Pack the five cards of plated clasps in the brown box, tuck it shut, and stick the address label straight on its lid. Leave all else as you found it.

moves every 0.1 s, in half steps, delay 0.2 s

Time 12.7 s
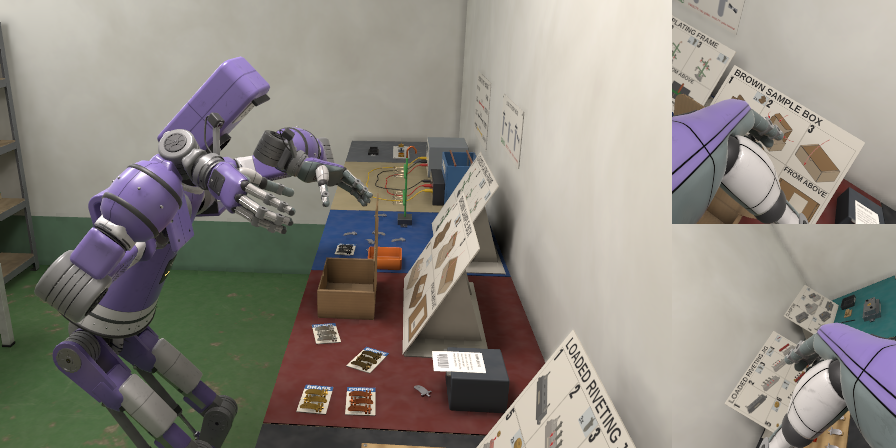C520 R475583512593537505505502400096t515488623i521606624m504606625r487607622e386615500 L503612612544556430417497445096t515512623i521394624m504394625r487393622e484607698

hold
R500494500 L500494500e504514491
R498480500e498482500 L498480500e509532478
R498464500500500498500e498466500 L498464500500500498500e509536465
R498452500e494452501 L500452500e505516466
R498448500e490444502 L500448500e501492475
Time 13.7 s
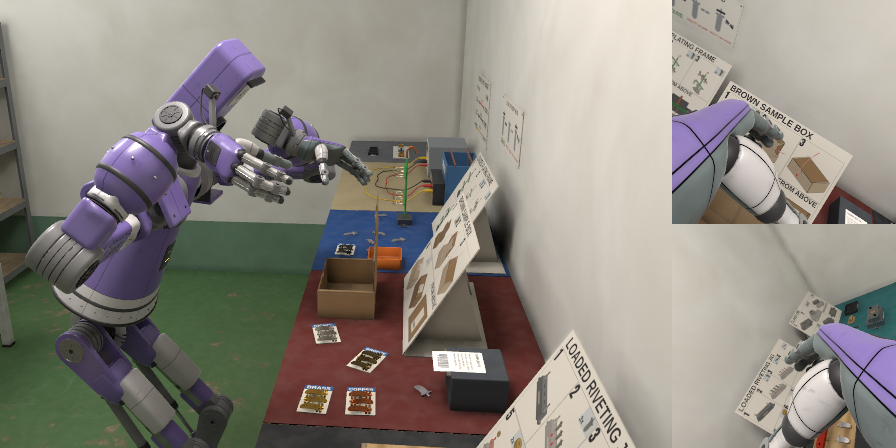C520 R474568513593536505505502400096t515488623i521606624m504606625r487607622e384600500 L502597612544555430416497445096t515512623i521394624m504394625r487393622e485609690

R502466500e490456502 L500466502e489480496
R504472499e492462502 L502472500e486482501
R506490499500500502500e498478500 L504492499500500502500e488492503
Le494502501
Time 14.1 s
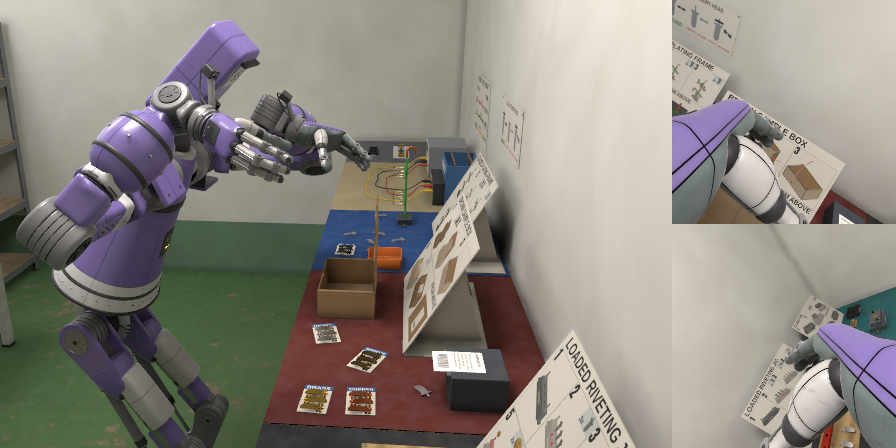C520 R474560512593536505505502400096t515488623i521606624m504606625r487607622e382590501 L503589612545555430416497445096t515512623i521394624m504394625r487393622e483603690

L502504500
hold
hold
hold
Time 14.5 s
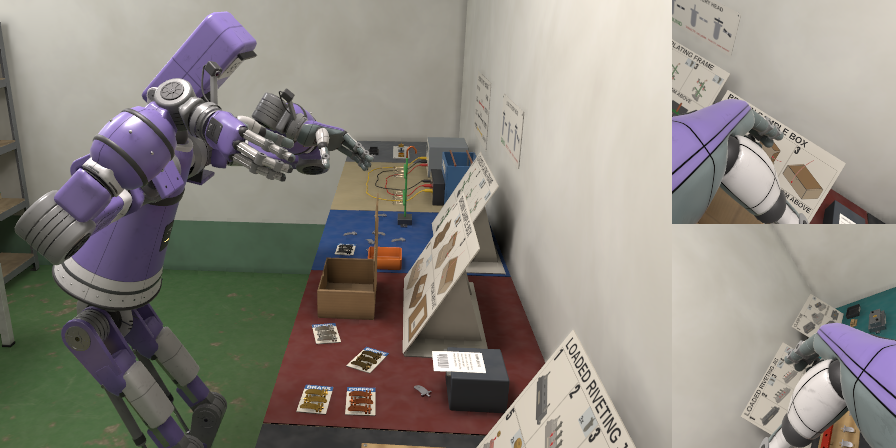C520 R475561512593537505505502400096t515488623i521606624m504606625r487607622e382590501 L503590612544556430417497445096t515512623i521394624m504394625r487393622e482604690

Rm500497500
Ri498500500m500480498r500487501
Ri496500500m500453483r500460494
Ri495500500m502444459r502439468
Rm502459454r503448451
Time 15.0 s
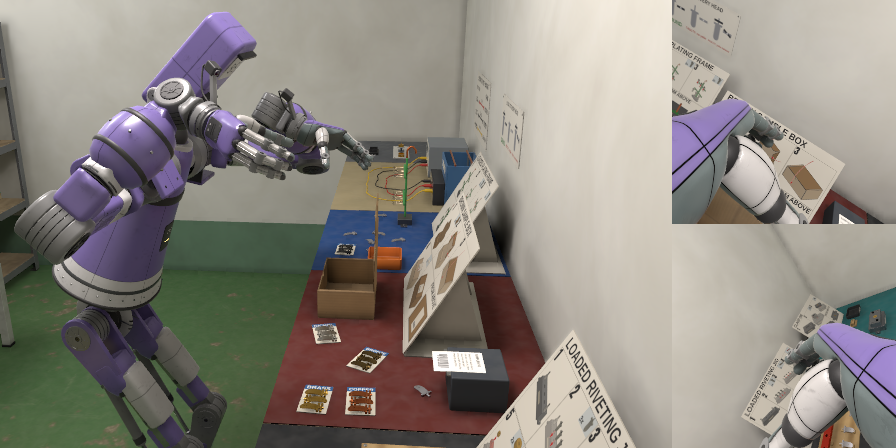C520 R475560512593537505505502400086t515488623i518605624m504572617r487579620e382589501 L503590612544556430417497445096t515512623i521394624m504394625r487393622e482604690

Ri498500500m502483466r503474452
hold
Rr500501490
R500500500t500501500i499499500r500500497
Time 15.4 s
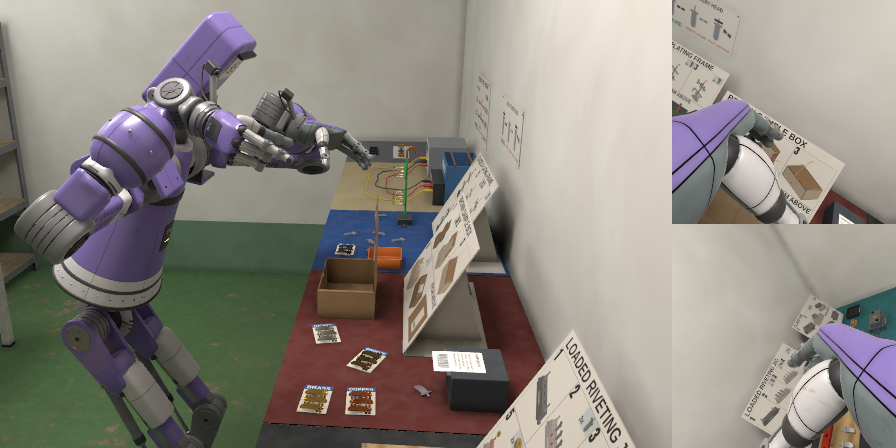C520 R475560512593537505505502400071t515488623i516605624m506543576r490540569e382589501 L503590612544556430417497445096t515512623i521394624m504394625r487393622e482604690

R506514509t500506501i499493501 L505506515e495498524
R512534520498498500500t500512501i500489501 L512516536e485504554
R527554529495490503500t500514500i500486499 L524524564508508500500e468516589
R542570534491478508500t500513496i500487493 L539528588518518498500e446520620
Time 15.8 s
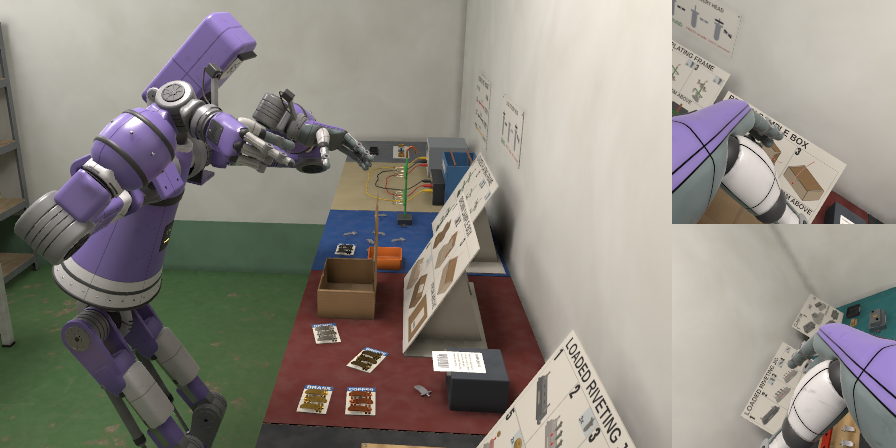C520 R477565515593537506506501400058t515496624i515596625m506543575r490540566e382591501 L505592617544556430416497446096t515512623i521394624m504394625r487393622e480604695

R548574535490470510500t500509494i500493495 L544530601522522497500e426514633
R546572533488468513500t500505493i500497494 L541528606524524499500
R540572534486466513500t500505501i500496501m500500499 L534530611528526498500
R532570536486466511500t499499501i500499499e506548507 L526534611528528496500
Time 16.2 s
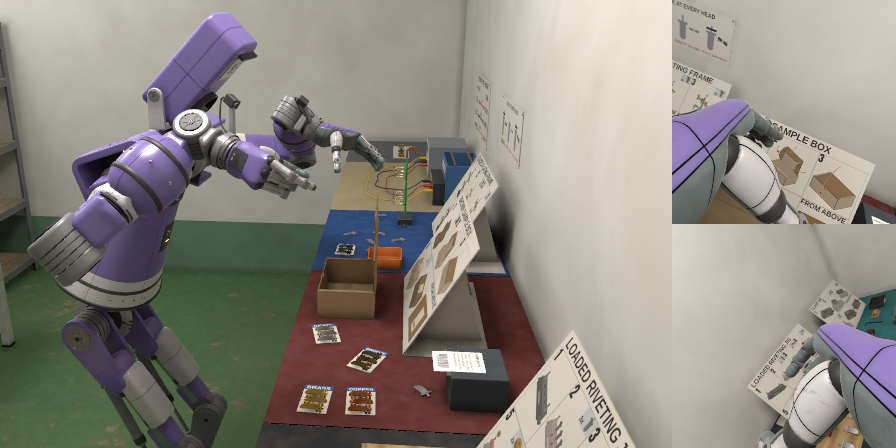C520 R486579522587545520525495403042t516508619i515586619m506543575r490540566e386602501 L513598636534566433409505458096t515512623i521394624m504394625r487393622e466607722

R523568540488468511500t499500499i500500499 L517538607526526496500
R518570543486468513500t497500496 L511542608526526496500
R512572545486466513500t500500497 L508548605526526498500
R508574547486466511500 L506554603528526498500
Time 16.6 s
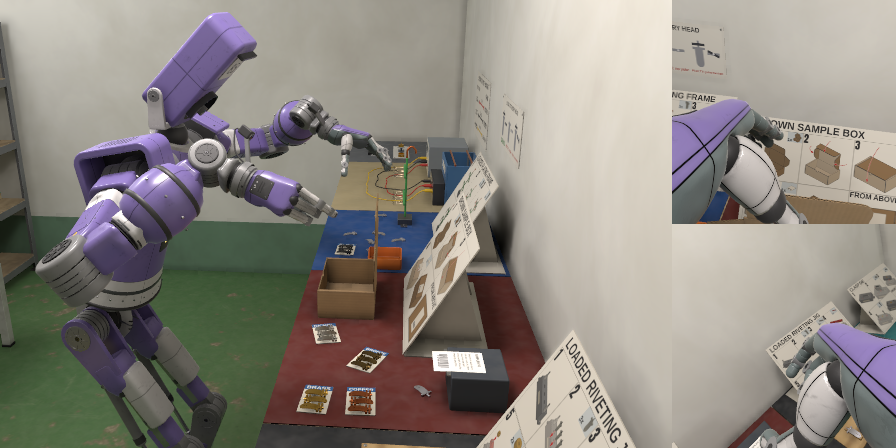C520 R491595531576555535549489413040t514509618i515584618m506543574r490540566e387610502 L517607660523578442403514480096t515512623i521394624m504394625r487393622e444603742

R506572548488466511500 L505562597528526496500
R506568548488466513500 L508568592526526496500
R505570550486466513500 L510574592528526498500
R503568551486466511500e501484496 L513578587528526498500
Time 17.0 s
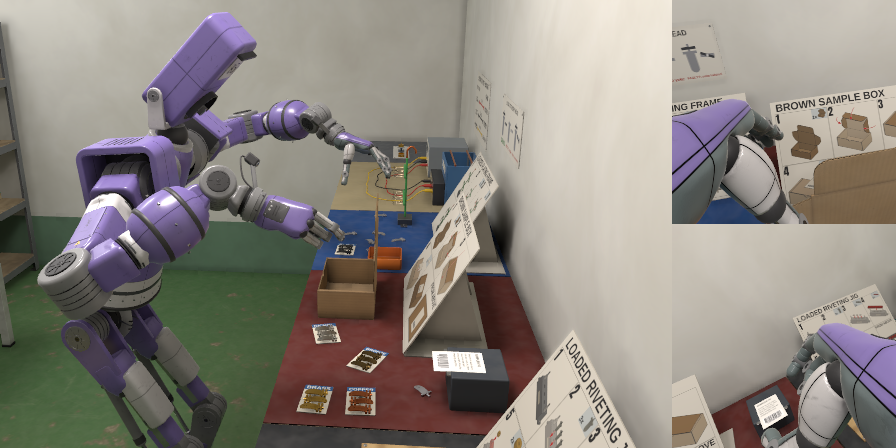C520 R492613543557567548573487432041t515509617i515585618m506543574r490540566e386616503 L518622684514589457402518505096t515512623i521394624m504394625r487393622e427594749

R503570551486466513500e509488496 L515580587524524497500
R503570553486466513500 L515580589520520498500
R503566553488466511500 L515564579514512499500
R504568554488468513500 L511546559
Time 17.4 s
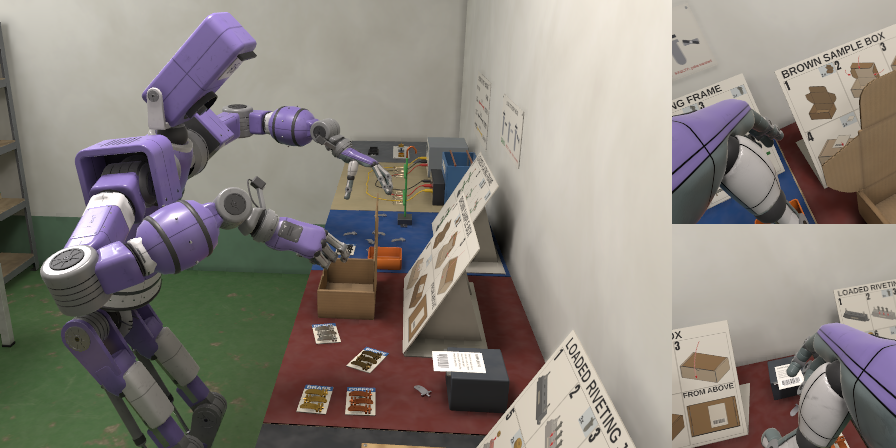C520 R492629555537576553588488455041t515509617i515585618m506543574r490540566e388615503 L521640704510595470404517524096t515512623i521394624m504394625r487393622e424592750

R504566554486468511500 L505524534
R502566555486466511500
R502566557486466513500
R504568556486466513500
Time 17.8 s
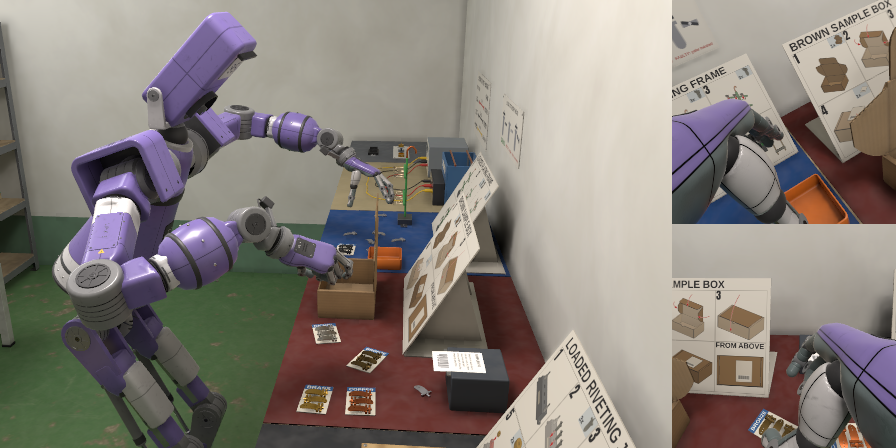C520 R492642565520583552597492476041t515509617i515585618m506543574r490540566e397624507 L523644710510595471405517525096t515512623i521394624m504394625r487393622e424592750

R506566556488468511500 L500500500
R506570558488466511500
R506580558488472511500
R504592556491478508500
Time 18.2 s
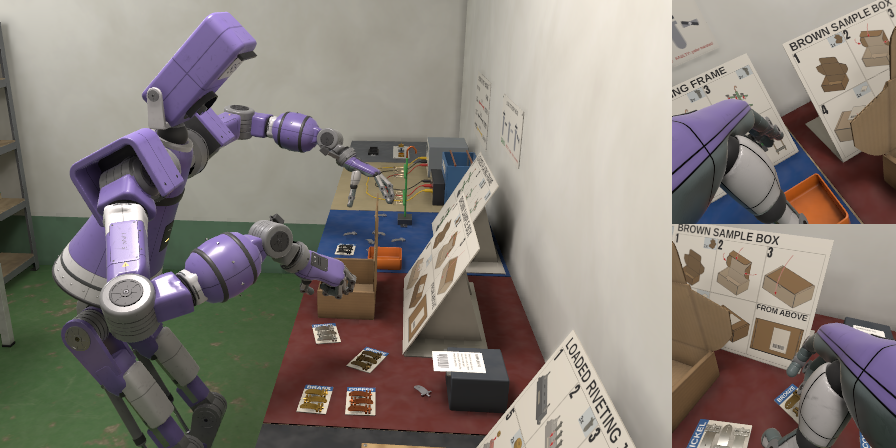C520 R492659579497589545600501504041t515509617i515585618m506543574r490540566e408633513 L522644710510595471405517525096t515512623i521394624m504394625r487393622e424592750

R501588545495486505500
R500570529 L500500500
R501540512
R501516504
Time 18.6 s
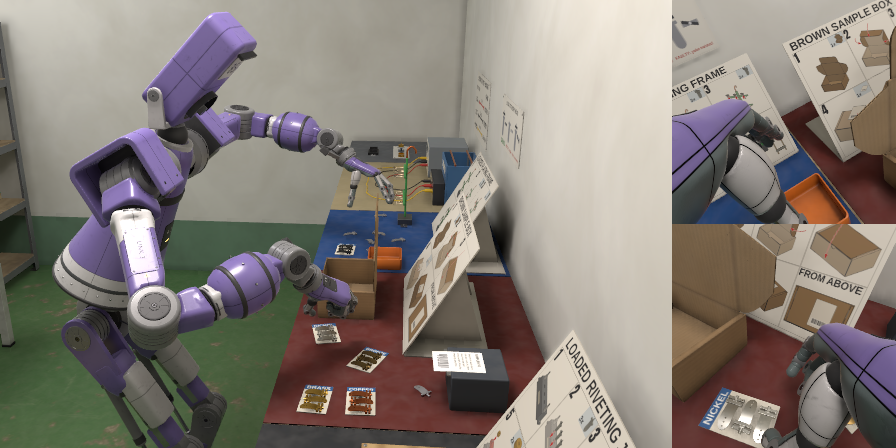C520 R493676587490590542599505513041t515509617i515585618m506543574r490540566e412642521 L522644710510595471405517525096t515512623i521394624m504394625r487393622e424592750

hold
hold
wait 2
R497516513t500499503i500502503
R492536528500498500500
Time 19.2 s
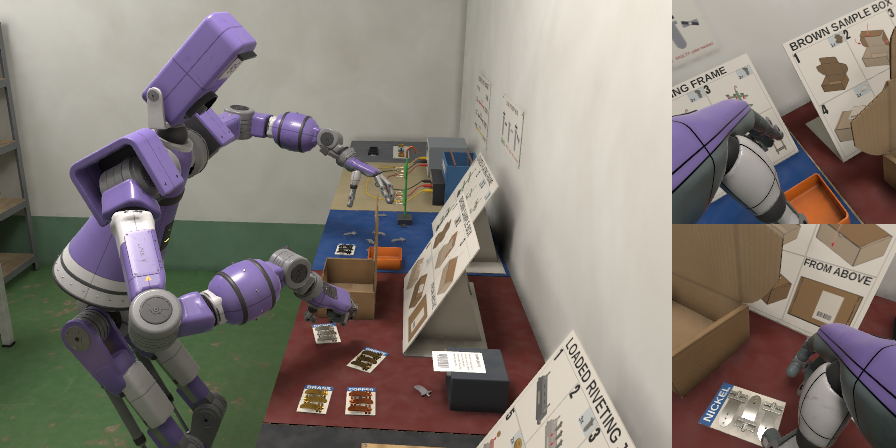C520 R493677588490590542599505512041t515509617i515585618m506543574r490540566e412643521 L522644710510595471405517525096t515512623i521394624m504394625r487393622e424592750

R491548535t500499502
R491550533500498500500t500499501
R493540526
R495528515
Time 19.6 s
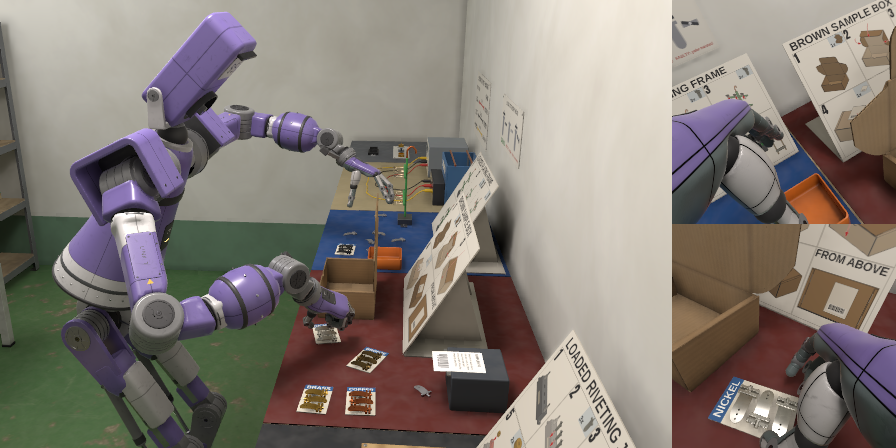C520 R491685593490590542599505513043t515507619i515587620m506543574r490540566e411648526 L522644710510595471405517525096t515512623i521394624m504394625r487393622e424592750

R499514506
hold
hold
R497514505t500502497i500498496
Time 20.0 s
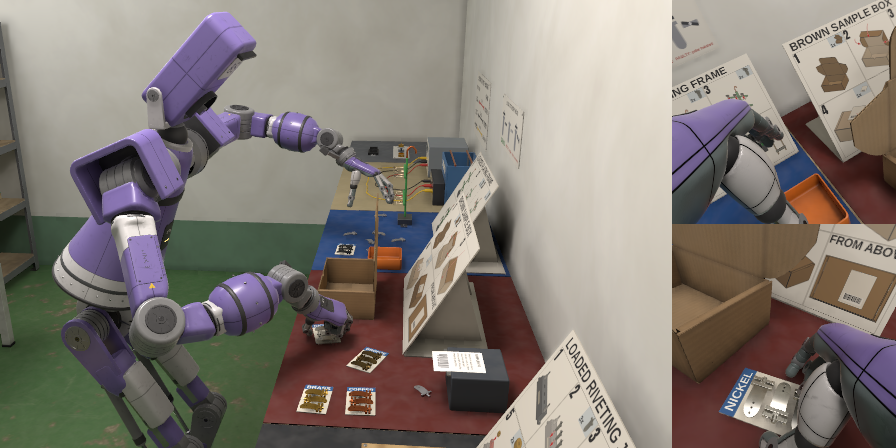C520 R491689596491590542599504513043t515507620i515586620m506543574r490540566e411649527 L522644710510595471405517525096t515512623i521394624m504394625r487393622e424592750

R495520507t501507489i501493487
R493522508t501512487i501489489
R497516505t501512490i501488493
R500506502t500511495i499502501
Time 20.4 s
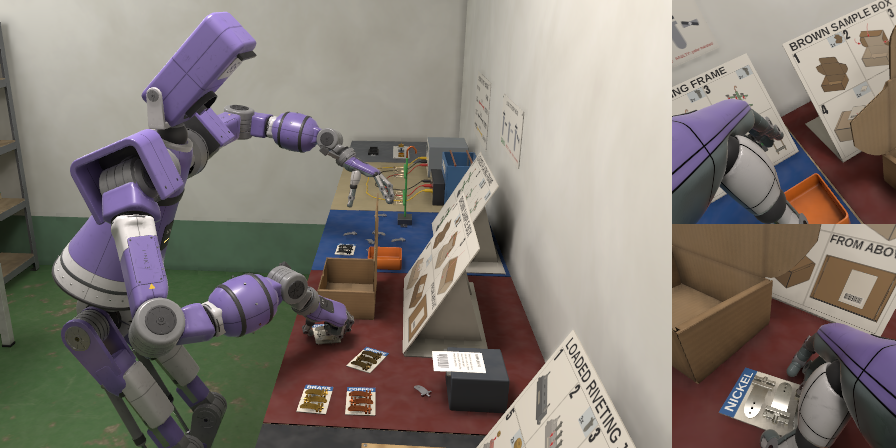C520 R491691597491590542599504514036t516511614i516580612m506543574r490540566e410650528 L522644710510595471405517525096t515512623i521394624m504394625r487393622e424593750

Rt498503501i500496499r500500499
Rt498507501i501491498m500500497r500500497
Rt499511500i502486496
Rt500512499i502487497m500500497r500500497
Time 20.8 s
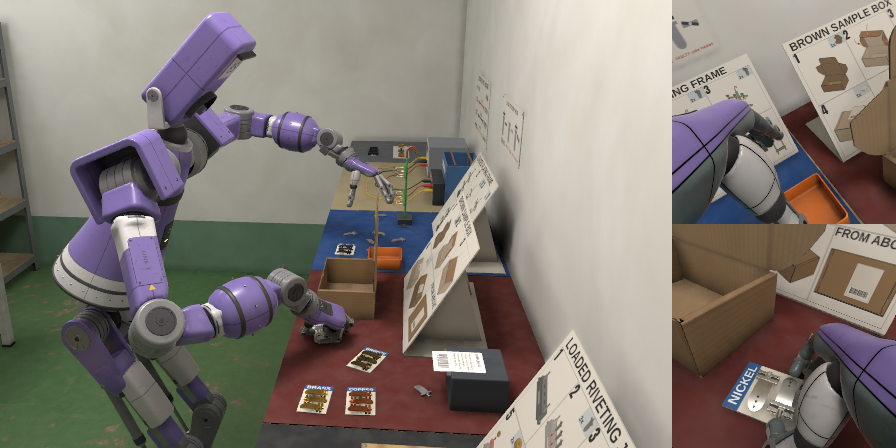C520 R490692597491590542599504514032t516514610i516579609m506543573r490540565e410650529 L522644710510595471405517525096t515512623i521394624m504394625r487393622e424592750

Rt500513498m500500497r500500497
Rm500500497
Rt499513498m500500497r500500497
Rm500500497r500500497
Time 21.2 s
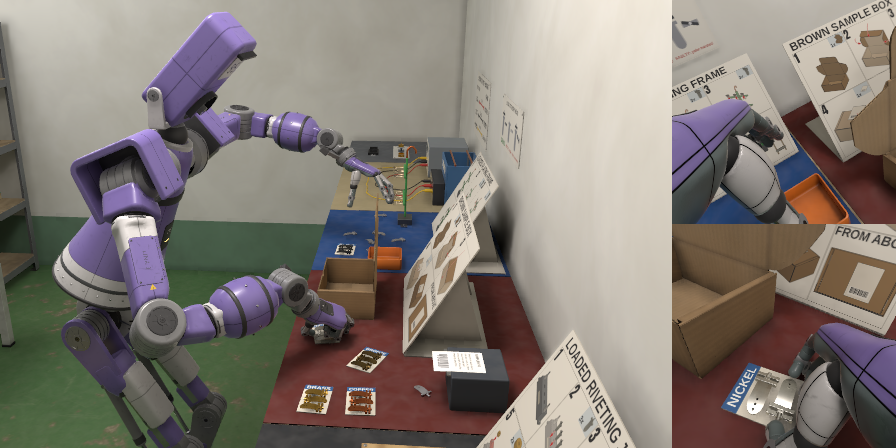C520 R491692597490590542599505514033t517513610i516578609m506543570r490540562e411650529 L522644710510595471405517525096t515512623i521394624m504394625r487393622e424592750

R498502500
R498496500m500500497r500501498
R498490500
R500478500
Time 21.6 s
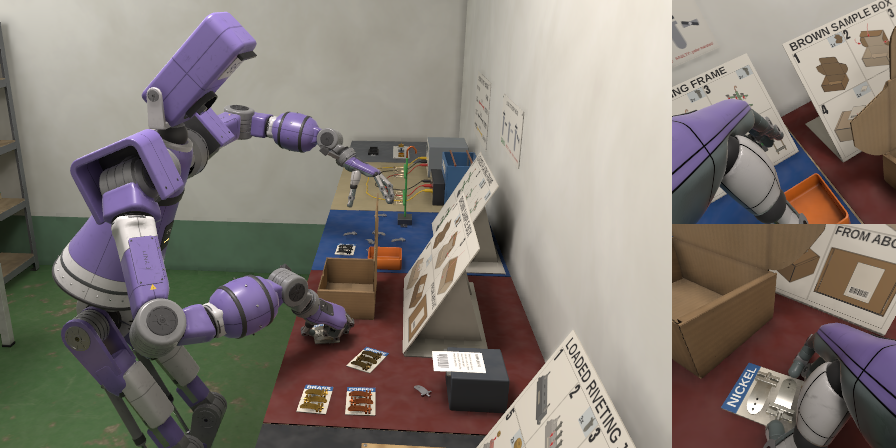C520 R491692597490590541599505514033t516513611i516578609m506543566r490540558e411650529 L522644710510595471405517525096t515512623i521394624m504394625r487393622e424592750

R502456498500502500500t501514497m500501498r500501499
R504432499500504500500
R508404509500508500500e533478493
R512390526500512500500m500501499r500501499
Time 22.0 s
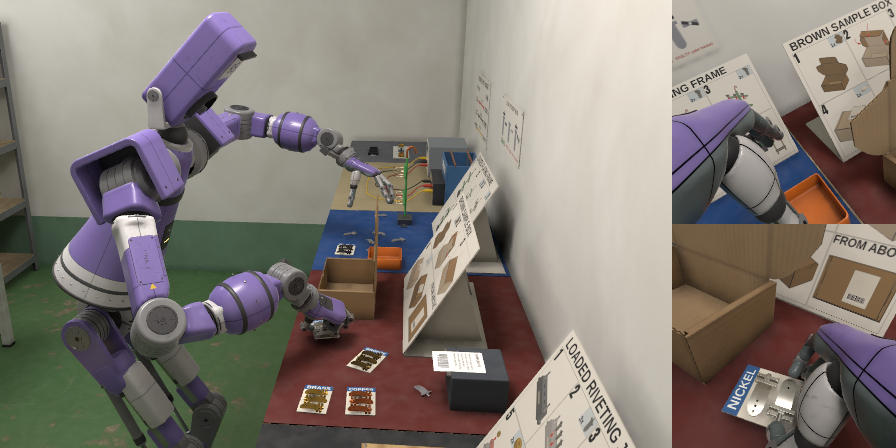C520 R491683597491590542599505512033t515513611i516578609m506544563r490542557e412648527 L522644710510595471405517525096t515512623i521394624m504394625r487393622e424592750

R518406564498514500500
R522434602498516500500
R527470625500516500500
R529496635500516500500
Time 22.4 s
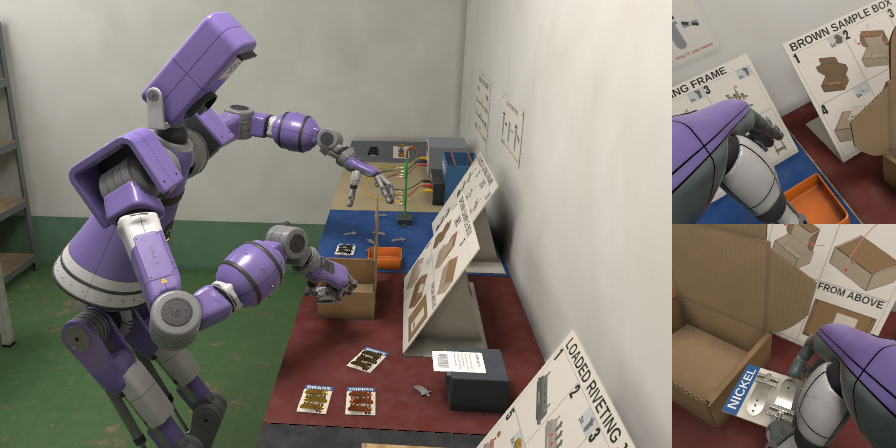C520 R494665606494591542600505503033t516513611i516578609m506545562r490543556e427648536 L522644710510595471405517525096t515512623i521394624m504394625r487393622e424592750

R529514625500514500500e553514611
R529522615500512498500e540506602
R524518591500508498500e527502580
R517510562
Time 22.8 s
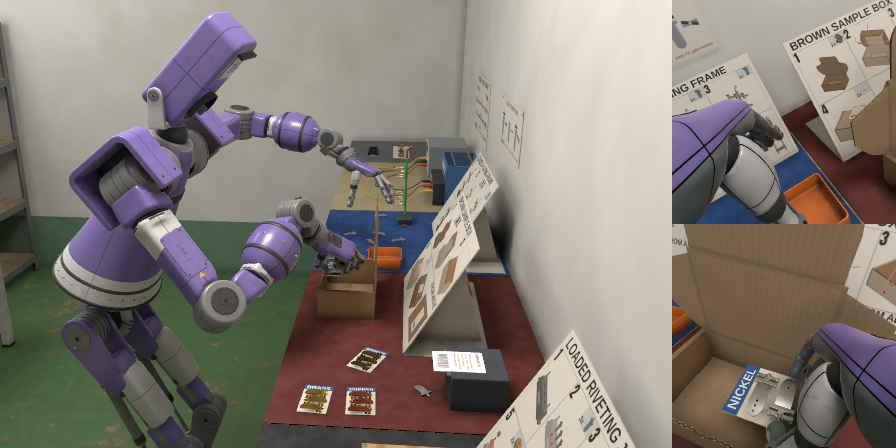C520 R500664634498591542600505492033t516513611i516578609m506545562r490543556e440651560 L522644710510595471405517525096t515512623i521394624m504394625r487393622e424592750

R511504530
hold
hold
hold
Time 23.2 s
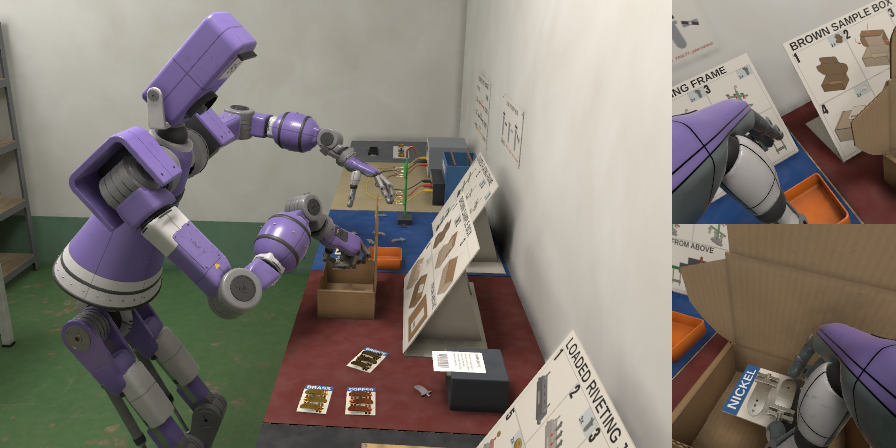C520 R504666645500591542599505490033t516513611i516578609m506545562r490543556e442651568 L522644710510595471405517525096t515512623i521394624m504394625r487393622e424592750

R502520500
R506542499
R508564498
R506578499
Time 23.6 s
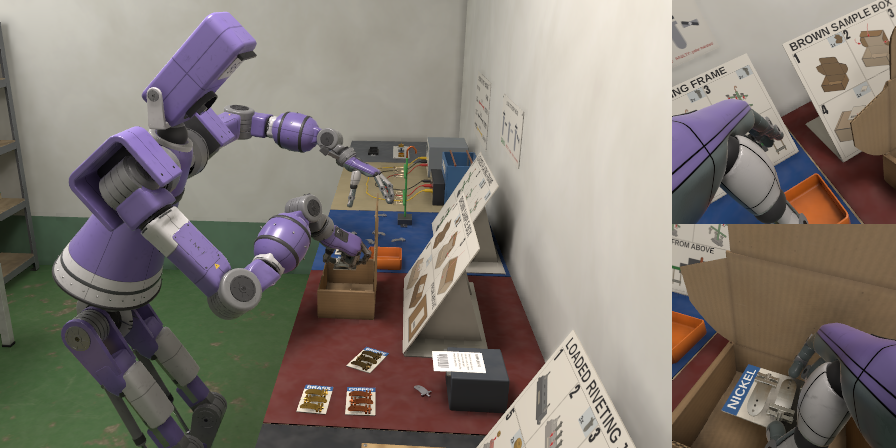C520 R504670645500591542599505490033t516513611i516578609m506545562r490543556e441652567 L522644710510595471405517525096t515512623i521394624m504394625r487393622e424592750

R504580499
R504570499e483514498
R502550500
R502530500
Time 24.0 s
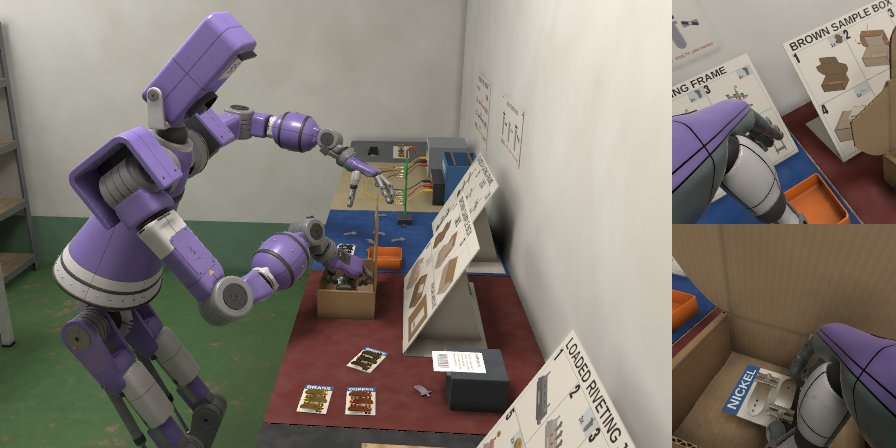C520 R505686645500591542599505490033t516513611i516578609m506545562r490543556e436656567 L522644710510595471405517525096t515512623i521394624m504394625r487393622e424592750

R500512500
hold
hold
Rt501507499i501494499
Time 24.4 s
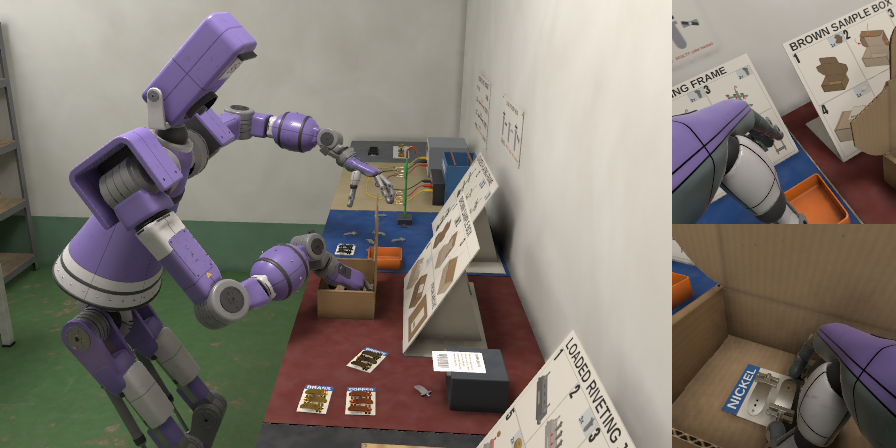C520 R506690645500591542599505490033t516513611i516578609m506545562r490543556e435657567 L522644710510595471405517525096t515512623i521394624m504394625r487393622e424592750

Rt501500500i500499500
Rt500499502i500501502
R500498500t499498503i499502503
Rt499498504i499503505
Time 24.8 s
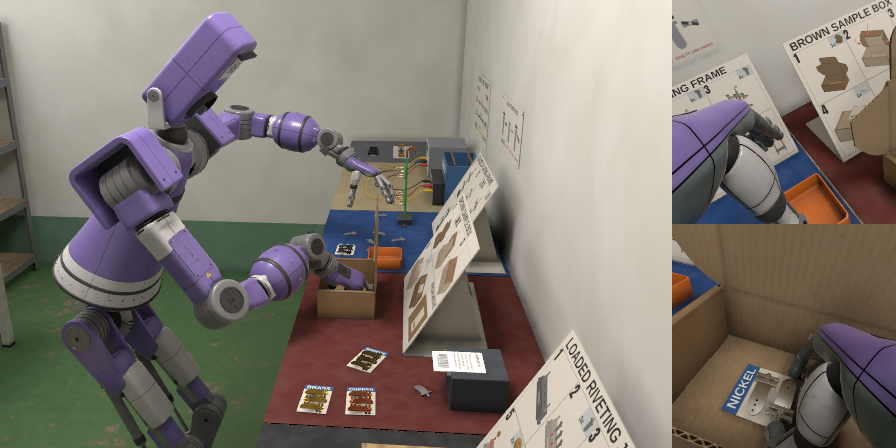C520 R506690645500591542599505490034t516513611i516578609m506545562r490543556e435657567 L522644710510595471405517525096t515512623i521394624m504394625r487393622e424593750

Rt500494508i500505509m500499505r500498504
Rt499495506m500498507r500499505
Ri500505506m500499508r500500506
Rt497498501i500509505m500500507r500499506
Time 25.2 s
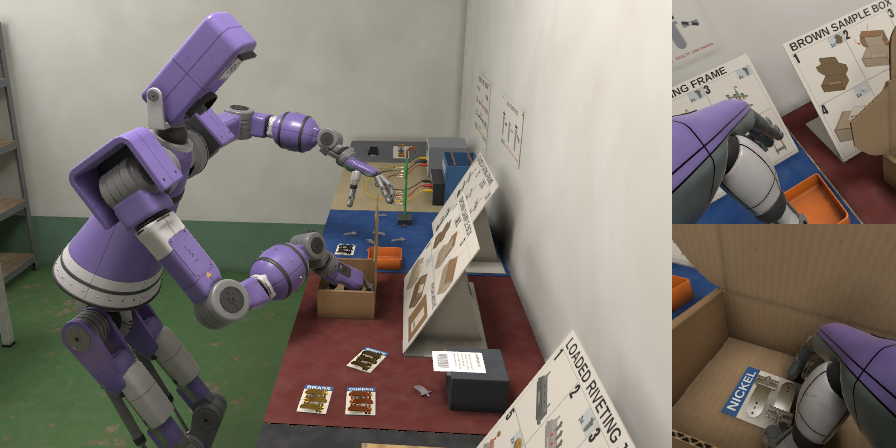C520 R506689644501591542599504490038t516509619i516580618m506544568r490541560e435657567 L522644710510595471405517525096t515512623i521394624m504394625r487393622e424592750

Rt495499500i499511504m500500505r500499505
R498512500t498499499i499513503
R500510498t501499500i499514502
R501508496t503499500i499514501
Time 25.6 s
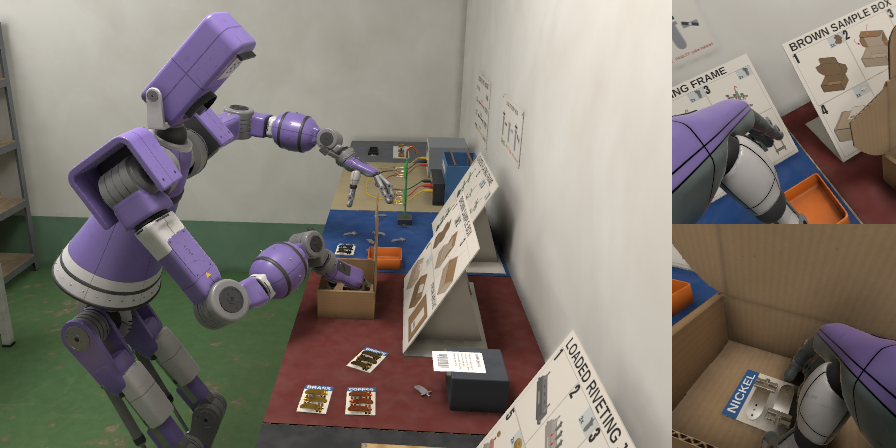C520 R506688645502591542599503489040t512507620i516581621m506543574r490540565e435657567 L522644710510595471405517525096t515512623i521394624m504394625r487393622e424593750

R503504493i499513500
R503492493i499511499
R501474496i498507499
R496444499i500497499
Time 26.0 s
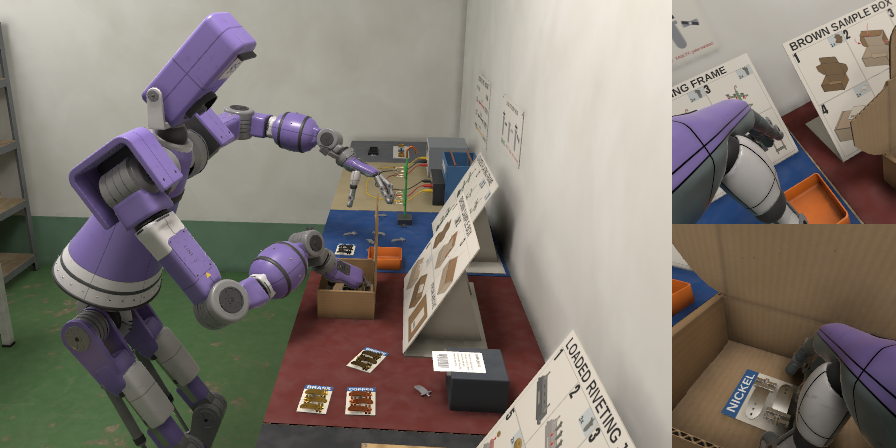C520 R506687644501591542599504490047t515506620i515594622m506543574r490541566e435657566 L522644710510595471405517525096t515512623i521394624m504394625r487393622e424593750

R491412498i500492499e525478495
R480406474500500500500i501492499e519478473
R464422430499500496500t498500500e494486436
R460446390499500494500i500498500e469492402
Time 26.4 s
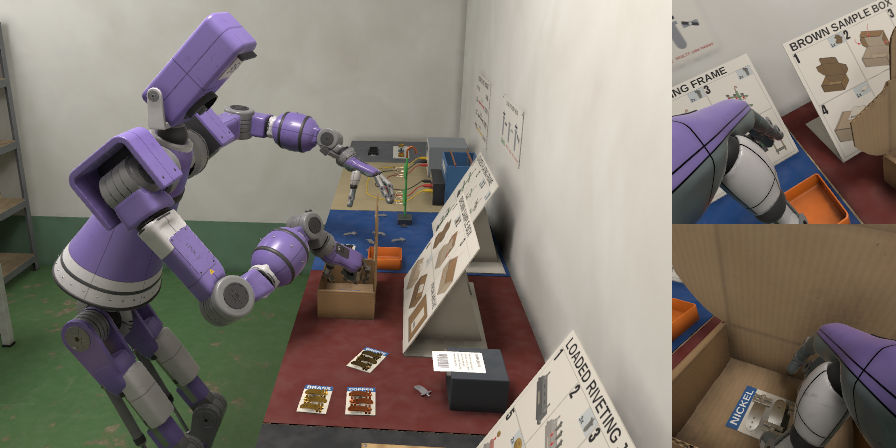C520 R502669640501591542599504489044t515507620i515588621m506543574r490541566e439653564 L523644710510595471405517525096t515512623i521394624m504394625r487393622e424592750

R467466368499498494500e450488384
R484476360498498492500e442478382
R505474360498498492500t502500500
R517470361498498492500
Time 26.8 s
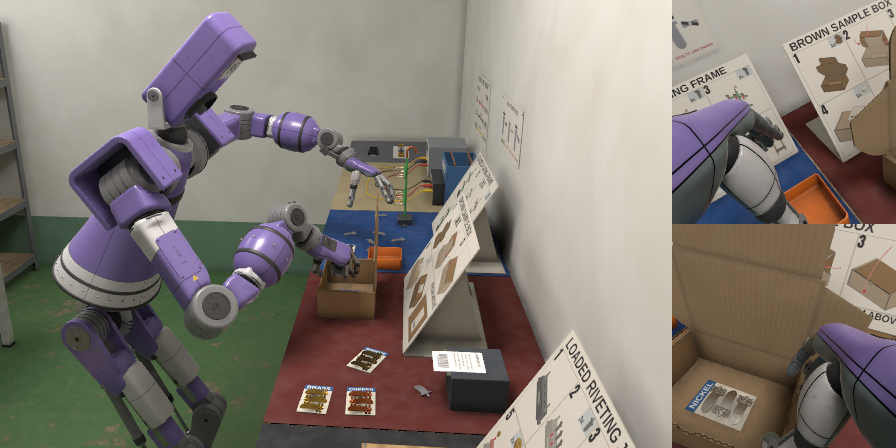C520 R497662616506591541599498490044t513507620i515587621m506543574r490541566e429650541 L522644710510595471405517525096t515512623i521394624m504394625r487393622e424592750

R524464364498498490500
R527466367498498490500
R528466363498500492500
R526468363498500492500e449438435
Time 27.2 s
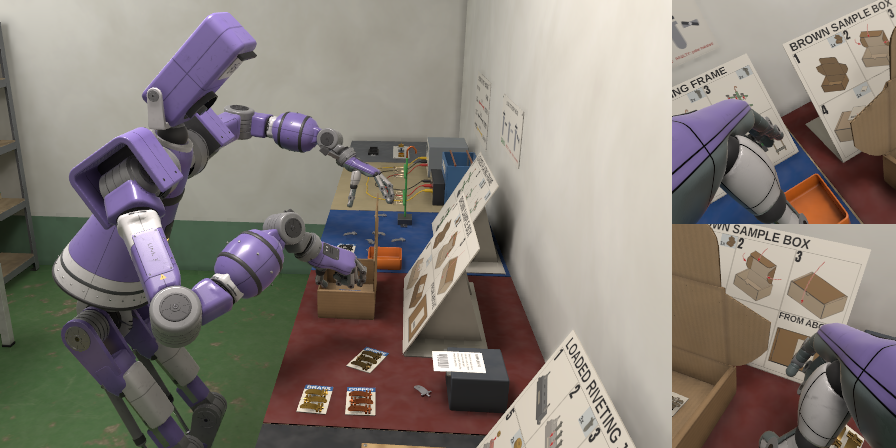C520 R502654582512591540599490491044t515507620i515587621m506543574r490541566e418640522 L522644710510595471405517525096t515512623i521394624m504394625r487393622e424592750

R524470364498500490500
R518472367498500490500
R515474370499500494500
R510478387499500496500
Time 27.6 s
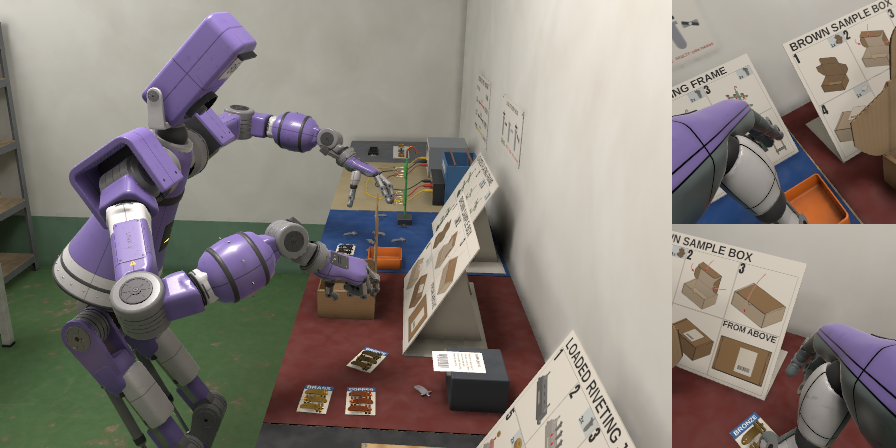C520 R506648557517590539598485492044t515507620i515587621m506543574r490541566e407627510 L522644710510595471405517525096t515512623i521394624m504394625r487393622e424592750

R507482419
R504490454
R504496479500500500500
hold
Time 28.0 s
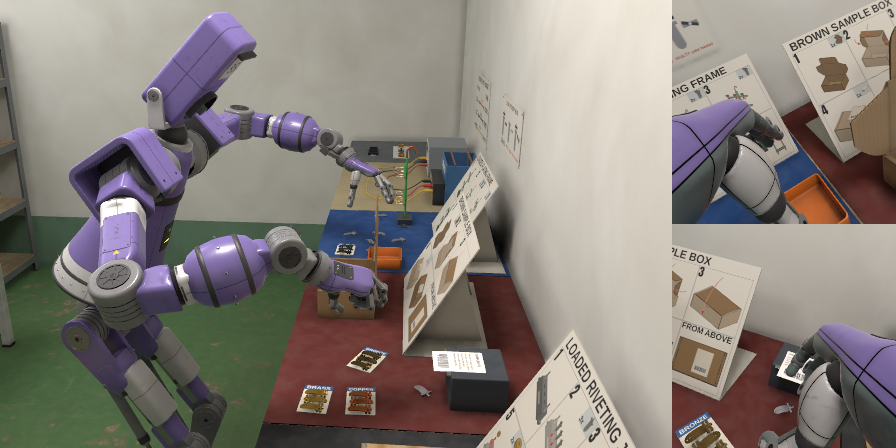C520 R508644538519590539598483492044t515507620i515587621m506543574r490541566e403622507 L522644710510595471405517525096t515512623i521394624m504394625r487393622e424592750

hold
R498500502
B499502501
R500500500 B494507502
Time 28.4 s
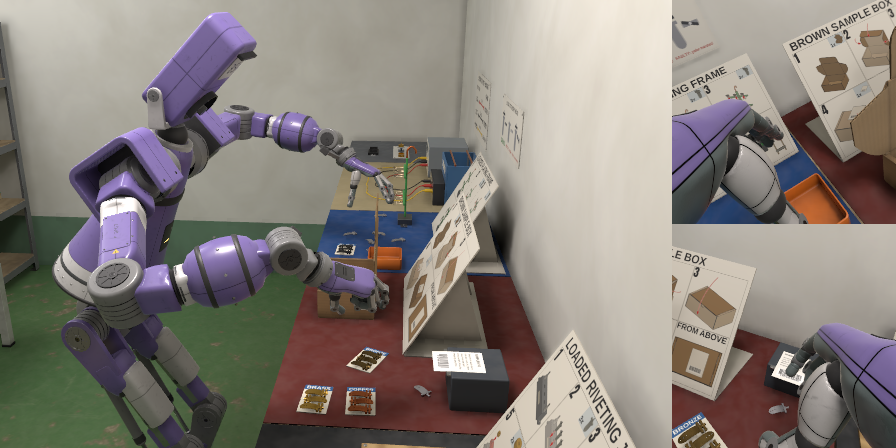C520 R508644538519590539598483492044t515507620i515587621m506543574r490541566e403622507 L522644710510595471405517525096t515512623i521394624m504394625r487393622e424592750

B488514504
L497500505500500498500 B482522507
B477527509
B474531510
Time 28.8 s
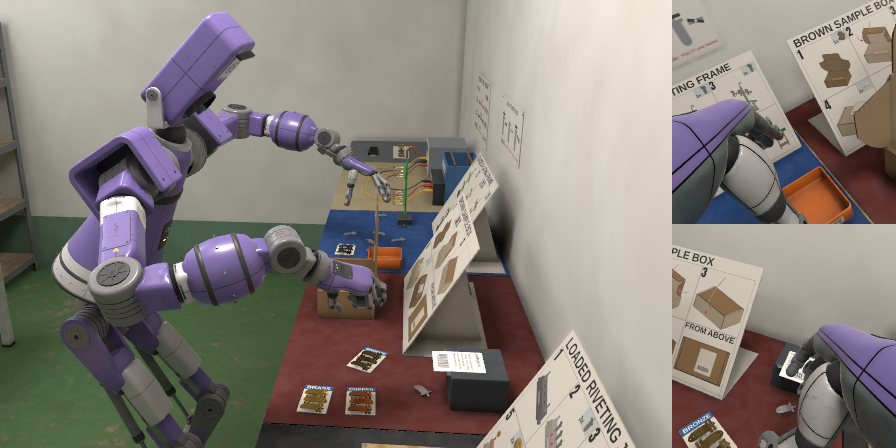C520 R506645545518590540598483493044t515507620i515587621m506543574r490541566e401622513 L518644717510595471404517524096t515512623i521394624m504394625r487393622e419592756

B472533510
B474531510
B475529509
B479525508
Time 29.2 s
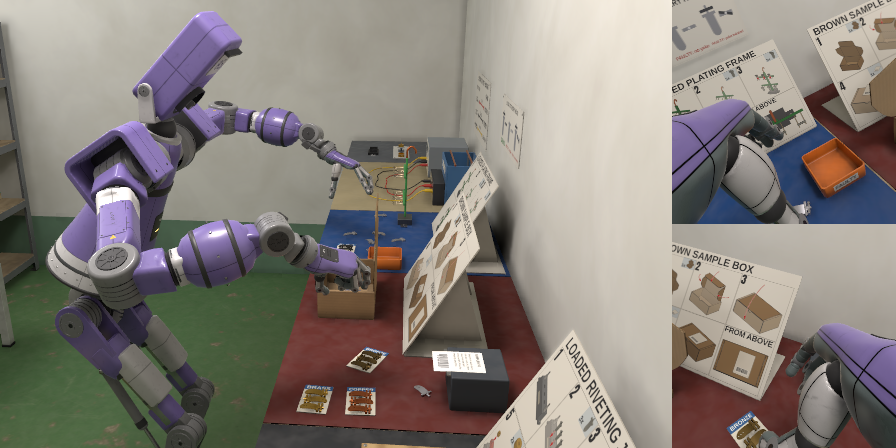C520 R499644565517590540598483496044t515507620i515587621m506543574r490541566e396622529 L506644737512595471404518521096t515512623i521394624m504394625r487393622e406592773

B484519506
B490513504
B496505502
hold
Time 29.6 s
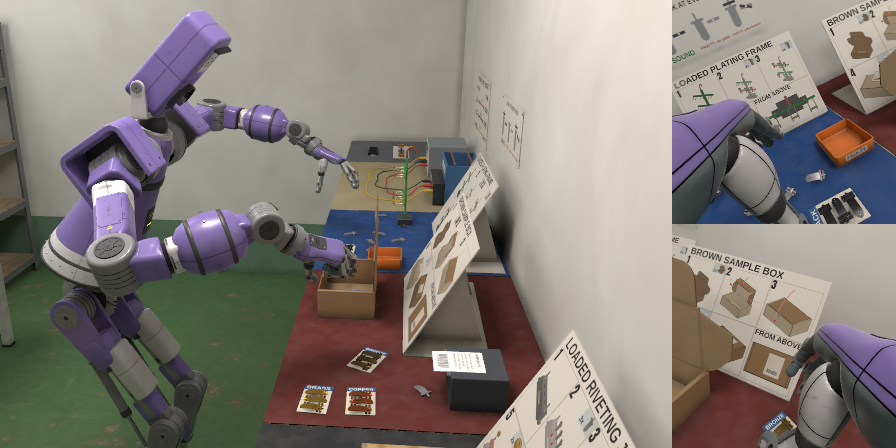C520 R494644577517590540598483498044t515507620i515587621m506543574r490541566e392622539 L498644750512595472403518519096t515512623i521394624m504394625r487393622e397592783

hold
hold
hold
hold
